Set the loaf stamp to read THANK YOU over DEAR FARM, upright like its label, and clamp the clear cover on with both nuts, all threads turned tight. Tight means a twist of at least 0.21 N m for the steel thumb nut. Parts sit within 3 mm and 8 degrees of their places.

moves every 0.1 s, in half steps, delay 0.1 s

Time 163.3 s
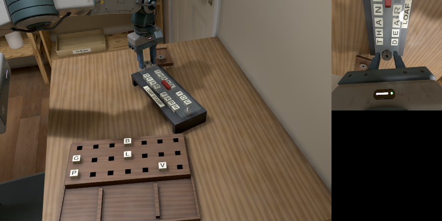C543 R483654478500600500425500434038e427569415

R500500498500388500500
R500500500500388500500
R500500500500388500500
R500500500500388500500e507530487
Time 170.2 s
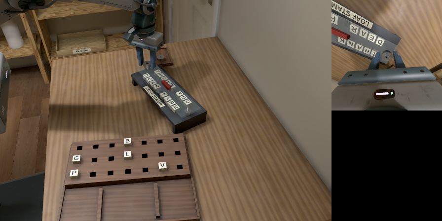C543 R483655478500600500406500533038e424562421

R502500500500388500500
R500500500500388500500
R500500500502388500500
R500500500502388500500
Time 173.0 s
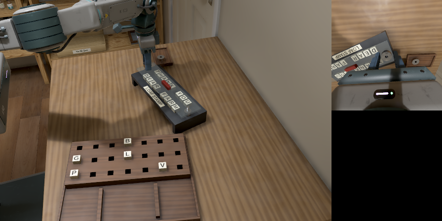C543 R483655478500600500475500597038e429581409

hold
hold
R500500500500500500480
hold
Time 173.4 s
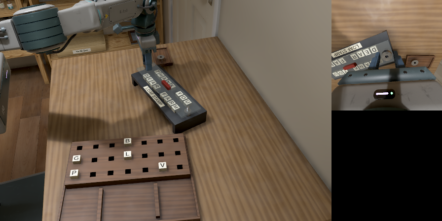C543 R483655478500600500475500597038e429581409

hold
hold
R500500500500524500500
R500500500500570500500
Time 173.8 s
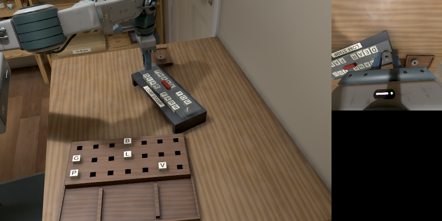C543 R483655478500600500474500597027e429581409

R500500500500604500500
R500500500500618500500e493472511
R500500500500618500500
R500500500500618500500
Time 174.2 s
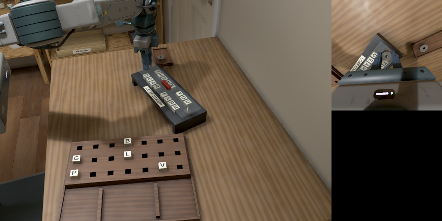C543 R483655478500600500544500590027e428576411

R500500500500618500500
R500500500500620500500
R500500500500620500500
R500500500500620500500
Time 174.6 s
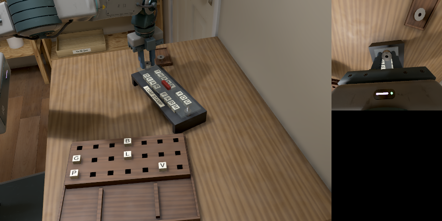C543 R483655478500600500596500528027e427571414

R500500500500618500500e491468520
R500500500500618500500
R500500500498620500500e494480517
R500500500498620500500e496492507
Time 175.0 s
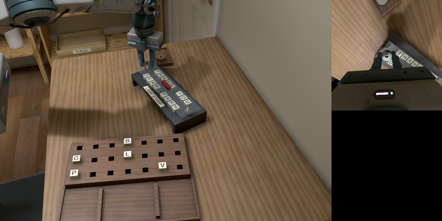C543 R483655478500600500590500457027e426567417

R500500500498620500500e500500500
R500500498500618500500
R500500498500618500500e500500500
R500500498498620500500e500500502
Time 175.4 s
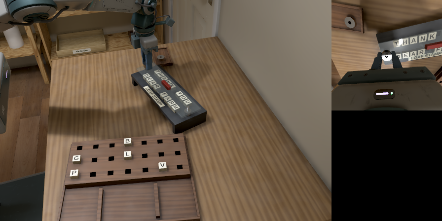C543 R483655478500600500529500404027e426566418

R500500500498620500500e501506496
R500500500498620500500
R500498500500618500500e500498502
R500498498500618500500e502502500
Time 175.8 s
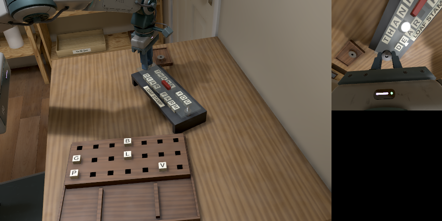C543 R483655478500600500448500414027e426566418

R500498498500620500500e502504499
R500498498500620500500
R499498498500620500500
R499498498500620502500
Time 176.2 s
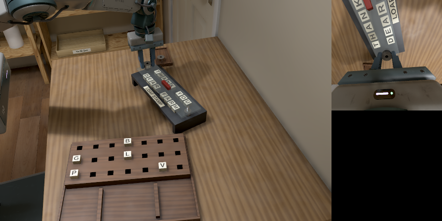C543 R483655478500600500400500491027e425564419

R499498498500594502500
R499498498500550500500
hold
hold
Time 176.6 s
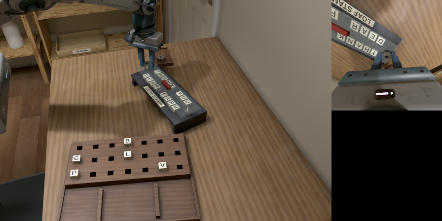C543 R483655478500600500409500542027e424561422

hold
R499498498500500502511
hold
hold
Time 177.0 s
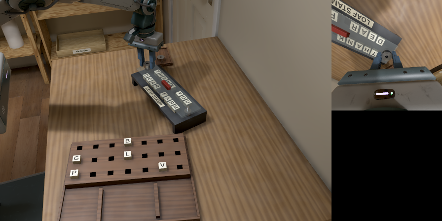C543 R483655477500600500410500543038e424561422

hold
R500500502500476500500
R500500502500434500500
R500500502500400500500
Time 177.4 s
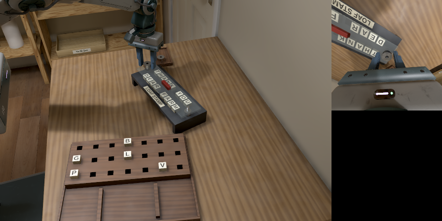C543 R483655478500600500406500533038e424563421

R500500502500388500500
R500500500500388500500
R500500500500388500500
R500500498500388500500
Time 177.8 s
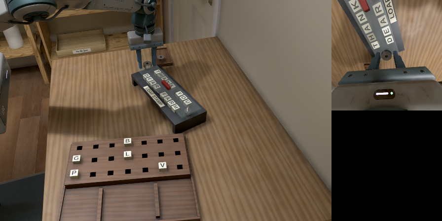C543 R483655478500600499409500458038e426568417

R500500500502388500500
R500500500502388500500
R500502498500388500500
R500500500500388500500
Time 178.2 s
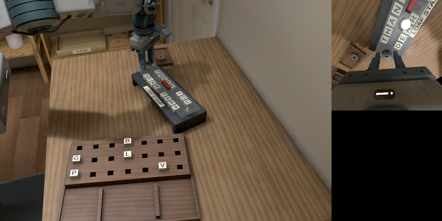C543 R483655478500600500465500406038e427573413

R500500500500388500500
R502500500500388500500
R500500500500388500500
R500500500500388500500
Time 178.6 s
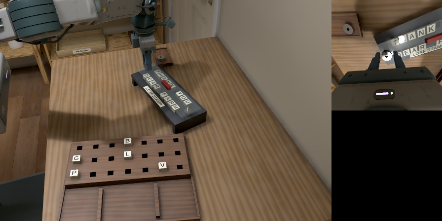C543 R483655478500600500542500409038e429577411

R500500500500388500500
R500500500500388500500e502508499
R500500500500388500500e500500500
R498500500500388500500
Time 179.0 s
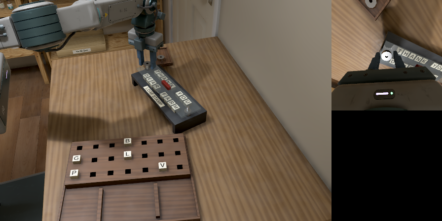C543 R483655478500600500594500465038e429580410

R500502500500388500500e500498502
R500502500500388500500
R500498502500388500500
R498500500500388500500e500496502
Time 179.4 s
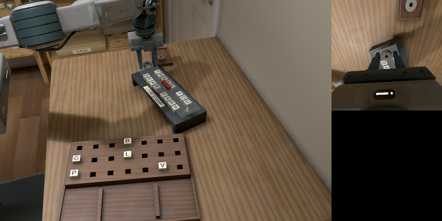C543 R483655478500600500591500542038e429581409

R500500498500388500500e497488503
R500498500500388500500
R500500500500388500500e500500500
R502502499500388500500e500496502
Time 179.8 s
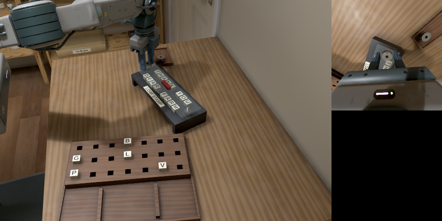C543 R483655478500600500535500594038e429580410

R500500502500388500500
R500500502500410500500
R500500500500452500500
hold
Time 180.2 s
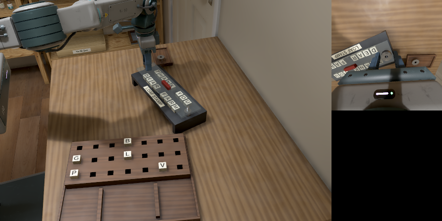C543 R483656478500600499468501595038e429581409

hold
hold
R502498499
R502496500500500500480
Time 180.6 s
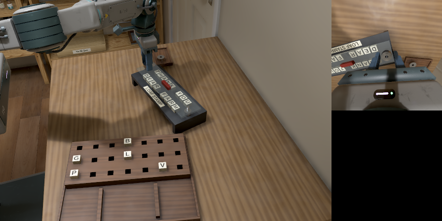C543 R483656478500600499466501594038e429581409

hold
R500498500
hold
R500498500500508500500
R500498500500542500500
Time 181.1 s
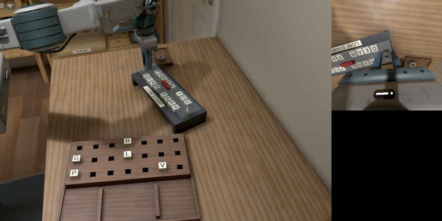C543 R483655478500600499468501595027e429581410

R500498500500582500500
R500498500500604500500
R500498500500610500500
R500498500500610500500
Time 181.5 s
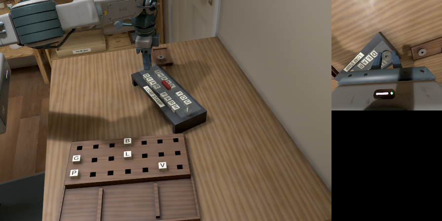C543 R483655478500600500522500598027e429579410

R500498502500610500500
R500498502500610500500
R500498502500610500500
R500498502500610500500
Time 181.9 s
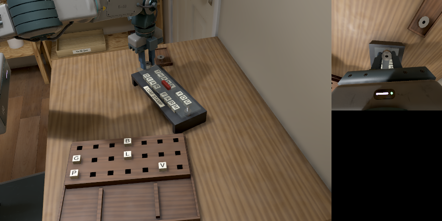C543 R483655478500600500584500555027e428574412

R500498502500610500500
R500498502498610500500
R501498502498610500500e492470523
R501500502500610500500
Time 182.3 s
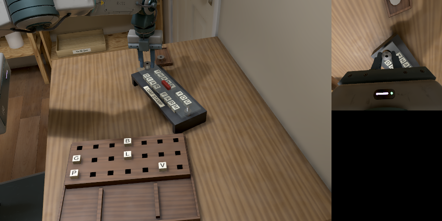C543 R483655478500600500598500481027e427570415

R501500502500608500500e497488512
R501500502500608500500
R501500502500610500500e500502500
R502500500498610500500
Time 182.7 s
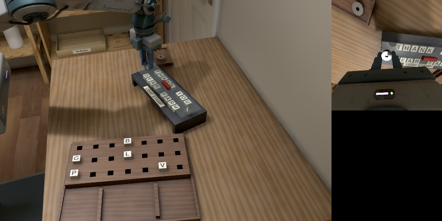C543 R483655478500600500558500419027e426566418

R502500500498610500500e503508497
R502500500498610500500
R502500500500610500500e502504499
R502500500500610500500e501498504
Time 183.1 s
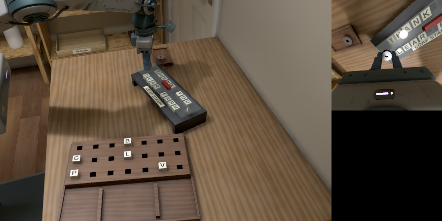C543 R483655478500600500485500401027e426566418

R502500500498604500500e500498502
R502500500498570500500
hold
hold
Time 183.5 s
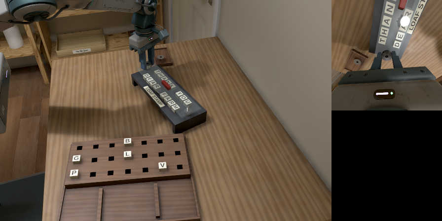C543 R483655478500600499434499425028e426566419

hold
R501500502500502500512
hold
R500500500500502500500
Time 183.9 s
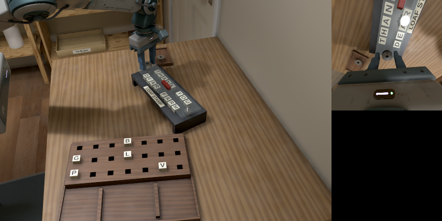C543 R483655478500600499433499426040e426566419

hold
R498492500
R500478500
R504472516500486500500
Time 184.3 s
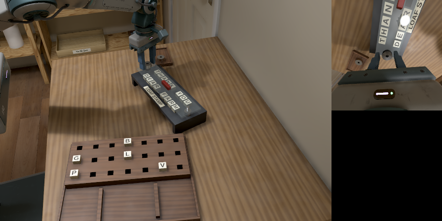C543 R483654478500600499433499426040e425565419

R516476545500462500500
R524488572500436500500
R527496583500416500500
R526506578500406500500
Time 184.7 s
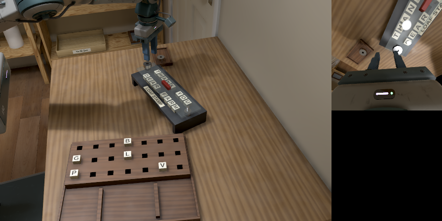C543 R487650490500600499466499406040e429570427

R527516577500402500500
R524530572502402500500
R521546565502402500500
R517550549500414498500
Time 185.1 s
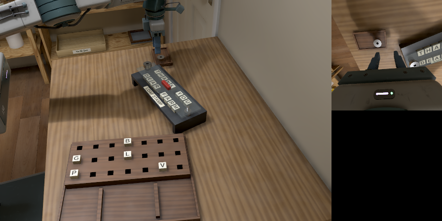C543 R491654503499600500525500403040e432579437

R512542536500434498500e510558533
R507524520500458498500e507548512
R502512507e505528503
Re502508499
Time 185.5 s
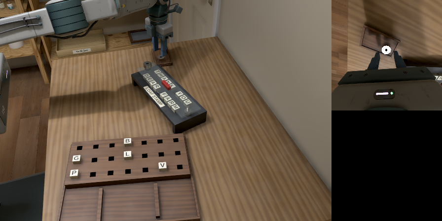C543 R493662510500600500562500422040e434591445

R500500500500500500500
R500500500
hold
hold
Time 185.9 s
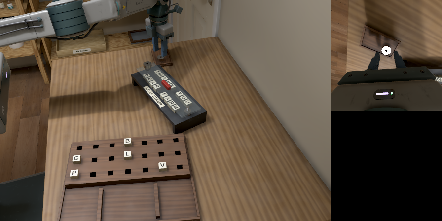C543 R493662510500600500563500422040e434592445

hold
R502512500e502514500
R503526503e504534501
R501534502e504538499
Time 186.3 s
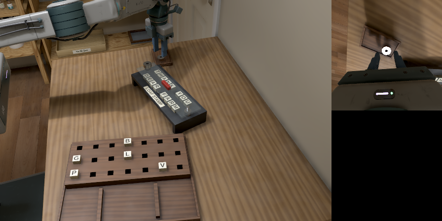C543 R493663510500600500563500422040e434593445

R501532502e502526500
R500518500e500508500
R500508500
hold
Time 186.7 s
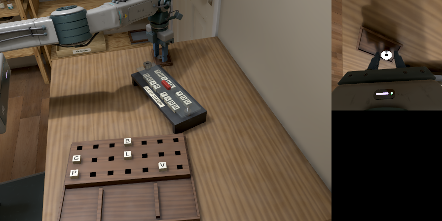C543 R494669510500600500562500422040e435599445

R498500500500500500478
hold
hold
hold
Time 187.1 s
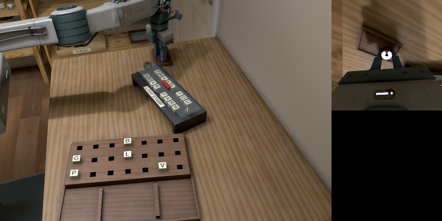C543 R493669510500600500562500422028e435599445

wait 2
R502478500
R502452499500498500500
R503416488500488500500e493444494
R506398468500476500500
R518410428500460500500
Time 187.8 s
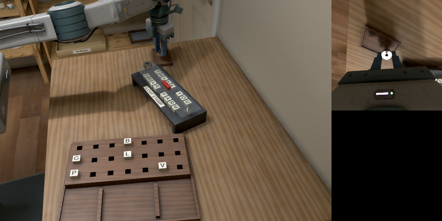C543 R494660509500600500565500424028e434593445

R527444391500448500500
R532478368500442500500
R531492364500440500500
R530500363500440502500
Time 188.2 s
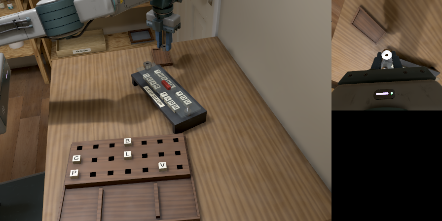C543 R498647490500600500586500449028e434585430

R531500364500438502500e486492424
R534500362500438500500e486492433
R533498364500440500500
R531500364498440500500
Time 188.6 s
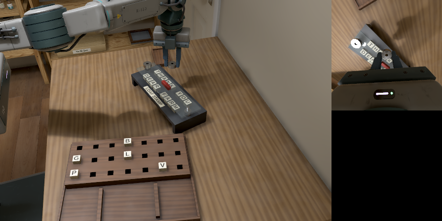C543 R505647462500600500599500490028e431584414

R531500364498440500500
R531500366500440500500
R531500374500444500500
R523510407500460500500
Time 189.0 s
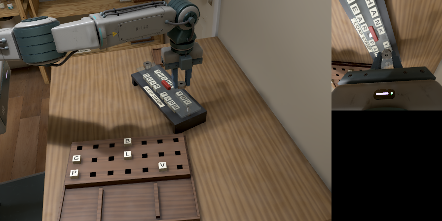C543 R512647431499600500593501536028e429588403

R511520447498476500500
R505518481
hold
R500500500
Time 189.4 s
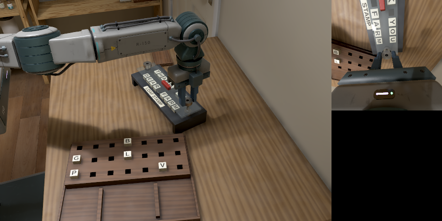C543 R515650421500600499587501549028e429591402

hold
hold
R502504500
R502508500
R502512500
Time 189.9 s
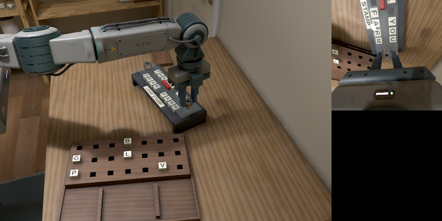C543 R515651421500600499587501549028e429591402

R500512500e498498500
R500510500e500496502
R500510500e500494502
hold
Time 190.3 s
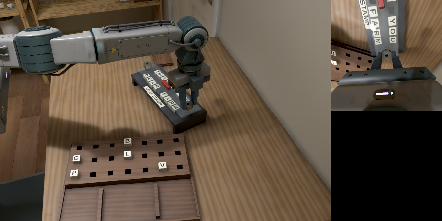C543 R515653421500600499587501549027e429591402

hold
hold
R502504500500542500500
R502504500500584500500
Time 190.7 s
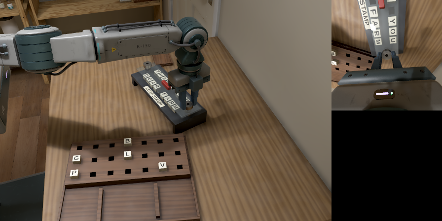C543 R515653421500600499588501548027e429591402

R502504500500608498500
R502504500500610498500
R502504500500612498500
R502504500500612500500
